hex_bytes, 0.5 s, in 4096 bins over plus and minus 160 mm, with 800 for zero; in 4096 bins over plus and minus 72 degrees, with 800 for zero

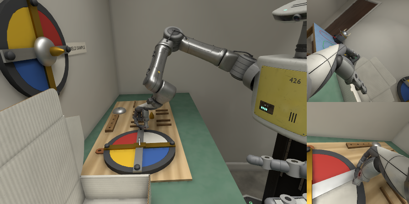R -83 404 759, -20 97 -15, -71 -4 71, 7, tips 17 34 122, 19 66 124, 7 48 72, -11 45 64. L 157 203 204, -94 -2 33, 33 9 94, 104, tips 9 10 133, 25 -112 135, 6 -113 135, -11 -113 131. Base. Camera 452, -1 34 94, 100 4 0

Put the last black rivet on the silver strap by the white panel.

7FA7FE81B800800800FFB800800800800800800800800800800800800800800800800800800000800800800800800800800800800800800800800800800
